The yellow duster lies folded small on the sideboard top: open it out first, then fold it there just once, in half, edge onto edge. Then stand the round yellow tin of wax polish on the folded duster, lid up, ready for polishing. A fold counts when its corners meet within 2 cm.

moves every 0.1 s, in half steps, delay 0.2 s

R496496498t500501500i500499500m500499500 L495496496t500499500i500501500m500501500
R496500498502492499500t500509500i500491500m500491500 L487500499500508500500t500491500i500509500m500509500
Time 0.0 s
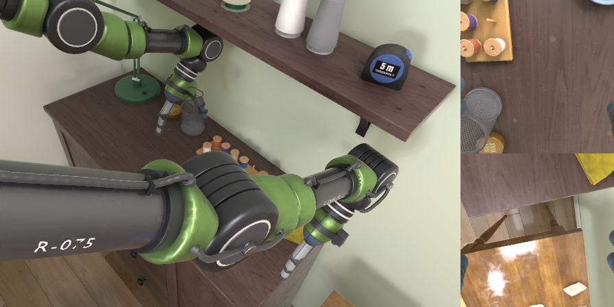C546 R558665341500600500578500563126t500425646i512574647m488574647e505579305 L481665442500600500422500437126t500575645i512426647m488426647e434574400

R498504497500478497500t500512500i500488500m500488500 L474508509502522499500t500488500i500512500m500512500
R498510497501462494500t500511499i500489499m500489499 L460518519503538498500t500489500i500511500m500511500
R499512498501450494500t500510499i500490499m500490499 L447524526503552498500t500489500i500511500m500511500
R496514498500444493500t500511500i500489500m500489500 L437524529503560498500t500489500i500511500m500511500
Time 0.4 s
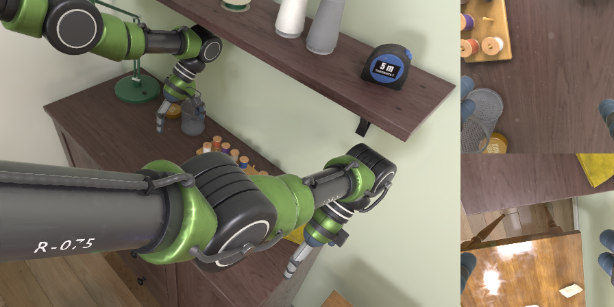C546 R559666341501600500573499568111t500435646i512563647m488563647e505579306 L479666443500600500418500443112t500565646i512436647m488436647e434574400

R499512498498440494500t500512500i500488500m500488500 L430522529504564499500t500489500i500511500m500511500
R495512496498438494500t500512500i500488500m500488500 L423518526504564499500t500489500i500511500m500511500
R496506498498436494500t500512500i500488500m500488500 L419510521506564498500t500489500i500511500m500511500
R494502495498436494500t500512500i500488500m500488500 L415502515506564498500t500489500i500511500m500511500
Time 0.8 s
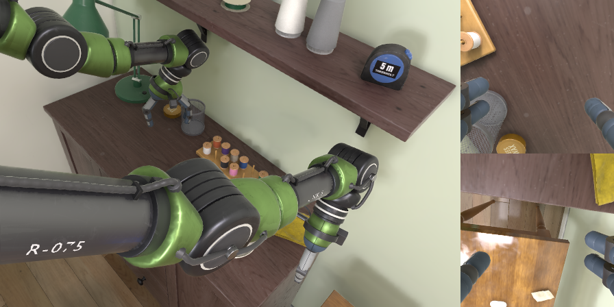C546 R559669341504600501547497588084t500449645i512550647m488550647e501583306 L469671448502600502403502475086t500552646i512449647m488449647e426585396

R493496497499436491500t500512500i500488500m500488500 L407492508508566497500t500489500i500511500m500511500
R491490494499438491500t500512500i500488500m500488500 L400478501510566497500t500489500i500512500m500512500
R488484494501438492500t500512500i500488500m500488500 L392466494512564496500i500507500m500507500
R488474494500438493500t500505499i500496499m500496499 L386452489513562498500t500491498i500507499m500507499
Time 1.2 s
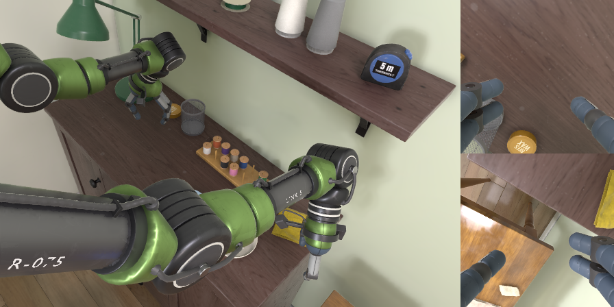C546 R559669341507600502511497599055t500463646i512536647m488536647e493590304 L454671451505600504401504513059t500539646i512462647m488462647e412599387

R486468495501438494500t500515496i500488498m500488498 L382442484512562499500t500496500i500504500m500504500
R489460495499436496500t500504499i500497499m500497499 L383434481510560500500t500492498i500507499m500507499
R490454497500436497500t500512497i500490498m500490498 L384430480508558501500t500483495i500514497m500514497
R493448500497436500500t500495502i500502501m500502501 L387426483505556504500t500495499i500504499m500504499
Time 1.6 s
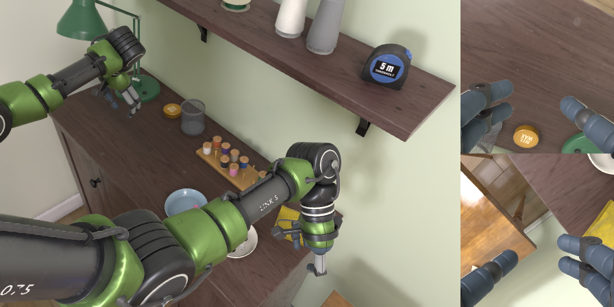C546 R557666341509599505478497598036t500474644i512527646m488527646e484599298 L437665450508599507411504545043t500530645i512470646m488470646e393610371

R495444504497438502500t500495502 L388422485504554505500t500506502i500497501m500497501
R496440508494438505500 L391420490501554504500t500510503
R497436510495438506500 L394418493501556504500
R498436511493442507500 L400420498502552506500
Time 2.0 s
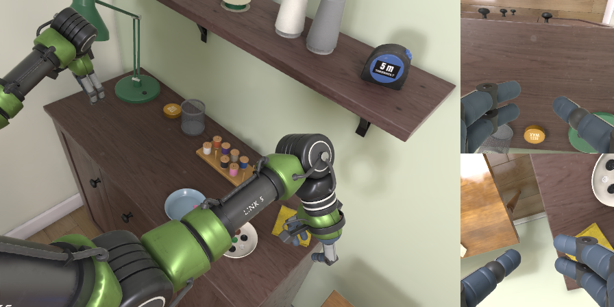C546 R556656341506600507440498580032t500475645i512524646m488524646e477603293 L415651447510599507434501575033t500525645i512475646m488475646e381614358

R500440510493448507500 L410424501505548506500
R499446508492456506500 L425436502505540506500
R499456506494464505500 L441446503505532506500
R501468504495476504500 L460464502505522506500
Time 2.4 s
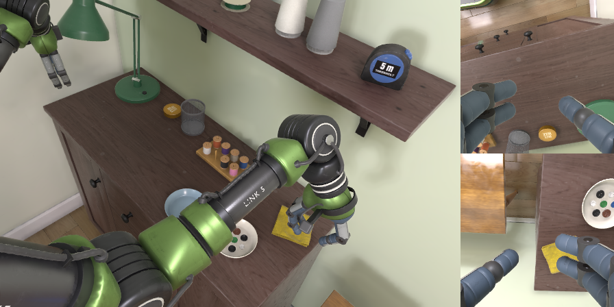C546 R555647343501600505419498558034t500474645i512525646m488525646e477603293 L400639447510599506456499590039t500529645i512473647m488473647e376614352

R501482502 L478480501
hold
L498498497
R498498497500500500500
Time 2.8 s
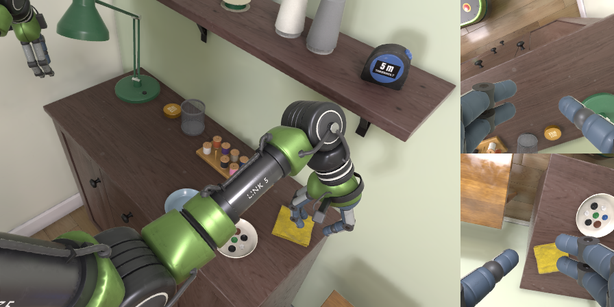C546 R556641344498600501410497544034t500474645i512525646m488525646e478603294 L392631448507599507471495596039t500529645i512473647m488473647e376614351

hold
hold
hold
R498498497 L498498497
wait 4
R499504498e501506502 L499506498e500506500
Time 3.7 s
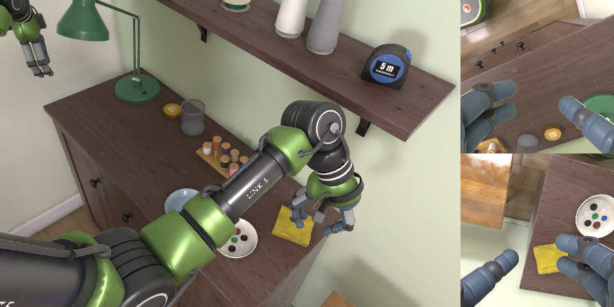C546 R555640344498600501410497544034t500474645i512525646m488525646e478603294 L392631448507600507471495595039t500529645i512473647m488473647e376614351

R499516498e501516502 L499516498e500518500
R499530498e501530502 L499530496e500532500
R499542498e501542502 L500542497e500544500
R499554498e501550502 L499554498e499550498
R499562498e500552500 L499562498e499552496
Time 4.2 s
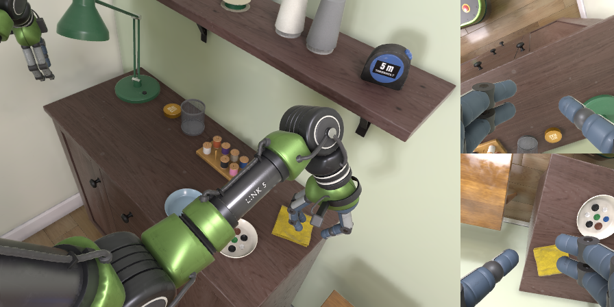C546 R555643344498600501410497544034t500474645i512525646m488525646e478605294 L392634448507600507471495595039t500529645i512473647m488473647e376616351

R498560497e500552500 L499558498e499552496
R498554497e500550500 L499554498e499552498
R498550497e501550502 L499550498e500552500
R499548498e504550502 L499548498e501552502
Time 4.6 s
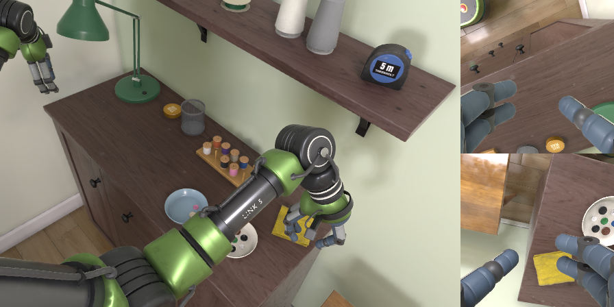C546 R555654344498600501410497544034t500474645i512525646m488525646e478614294 L392645448507600507471495596039t500529645i512473647m488473647e376625350

R499550498e504550502 L499548498e501552502
R499550498e503550500 L499550498e500552500
R499550498e503550500 L499550498e500552500
R499550498e503550500 L499550498e500552500
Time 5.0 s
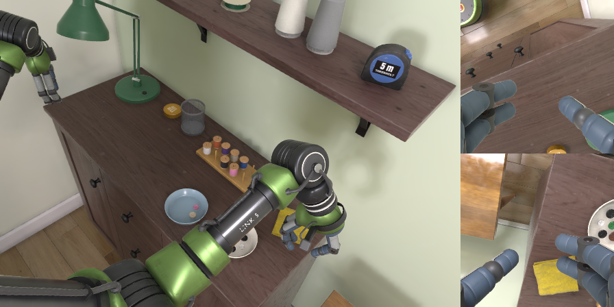C546 R555662344498600501410497544034t500474645i512525646m488525646e478623294 L392653448507600507471495595039t500529645i512473647m488473647e376634350

R500546497e503550500 L499546498e501552502
R500548497e503550500 L499546498e501552502
R499550498e503550500 L499550498e500552500
R499550498e501550502 L499550498e500552500
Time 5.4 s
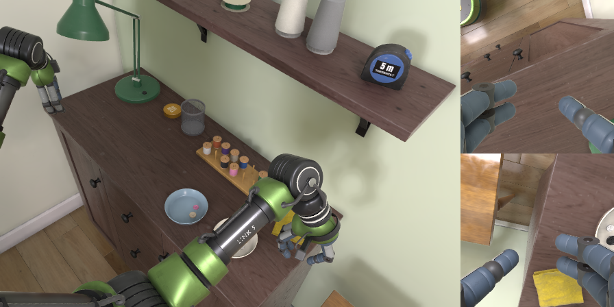C546 R555672344498600501410497544034t500474645i512525646m488525646e478631294 L392663448507600507471495595039t500529645i512473647m488473647e376643350

R499550498e501550502 L499550498e500552500
R499548498e501550502 L499548498e501552502
R499550498e501550502 L499550498e500552500
R499546498e501550502 L500546497e501552502
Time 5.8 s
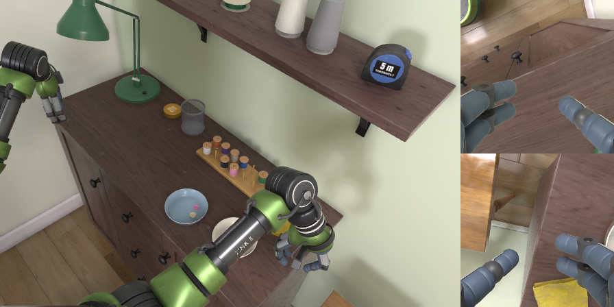C546 R555680344498600501410497544034t500474645i512525646m488525646e478640294 L392671448507600507471495595039t500529645i512473647m488473647e376651350

R499538498e504550502 L500538497e502552506
R499524498e504538502 L499524498e502540506
hold
hold
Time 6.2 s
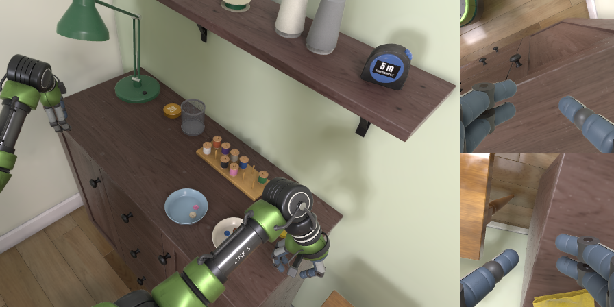C546 R555688344498600501410497544034t500474645i512525646m488525646e478649294 L392679448507600507471495595039t500529645i512473647m488473647e376660350

hold
hold
R511506522500498500500
R525512548
R540516579500496500500
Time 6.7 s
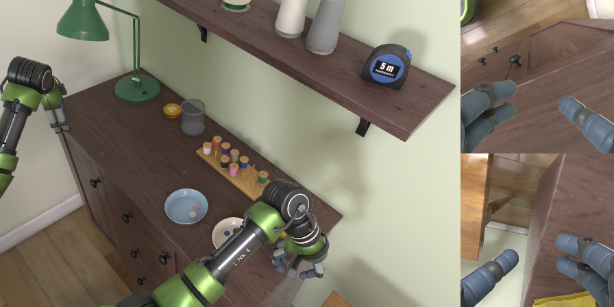C546 R555689344498600501410497544034t500474645i512525646m488525646e478652294 L392680448507599507471495595039t500529645i512473647m488473647e376663351

R548520596500496500500
R547518599500494500500
R544516592
R537514575502496499500
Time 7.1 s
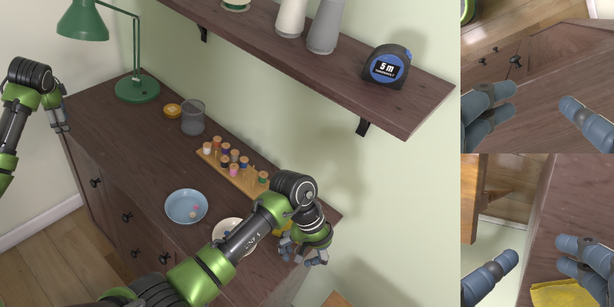C546 R561692355497600501409497542034t500474645i512525646m488525646e485645302 L392680448507600507471495595039t500529645i512473647m488473647e376663351

R528510559
R516506535
hold
hold
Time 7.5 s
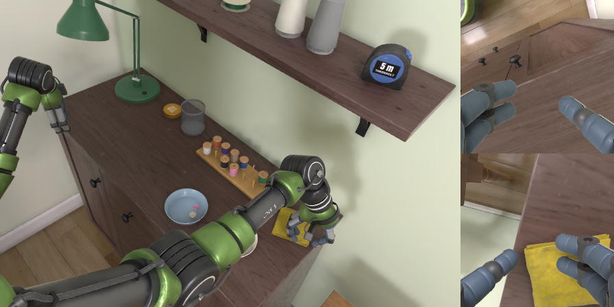C546 R568695369497600500408497540034t500474645i512525646m488525646e493632314 L392680448507600507471495596039t500529645i512473647m488473647e376663351

hold
hold
hold
hold
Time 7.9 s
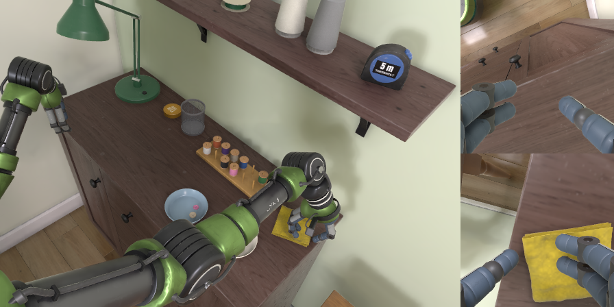C546 R569695371497600501408497540034t500474645i512525646m488525646e495630316 L392680448507600507471495595039t500529645i512473647m488473647e376663351

hold
R500498497
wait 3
R499500498
R500502500500498500500
R501506502500496500500
R501510504
R501512504500496500500
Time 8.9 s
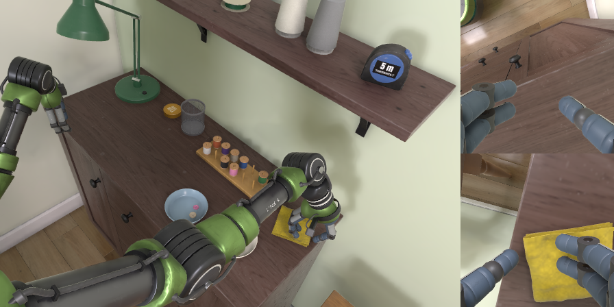C546 R569695371498600501408497539034t500474645i512525646m488525646e495630316 L392680448507600507471495595039t500529645i512473647m488473647e376663351

R500512503
R500512500
R500512497
R499512496
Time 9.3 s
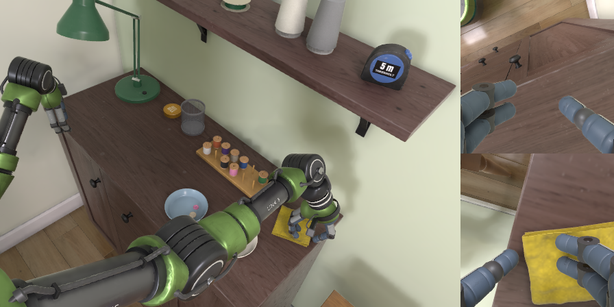C546 R570697373498600501407497537034t500474645i512525646m488525646e495628317 L392680448507600507471495595039t500529645i512473647m488473647e376663351

R499512496
R498514497
R499514498
R499512498
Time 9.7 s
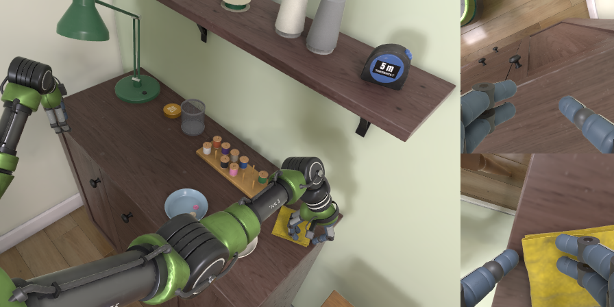C546 R570700372498600501407497537034t500474645i512525646m488525646e496627317 L392680448507600507471495595039t500529645i512473647m488473647e376663351

R499512498
R498498497
Ri500501501
hold
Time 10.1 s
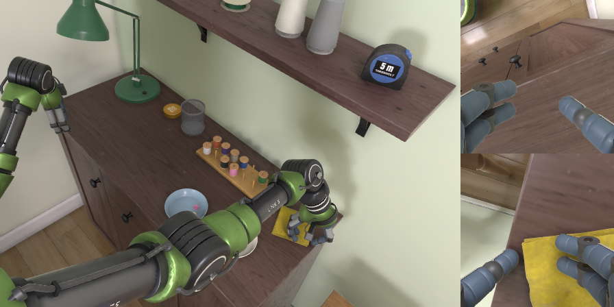C546 R570702373498600501407498537034t500474645i512525646m488525646e496626318 L392680448507600507471495595039t500529645i512473647m488473647e376663351

hold
hold
hold
R494500499t500504500i500497500m500497500
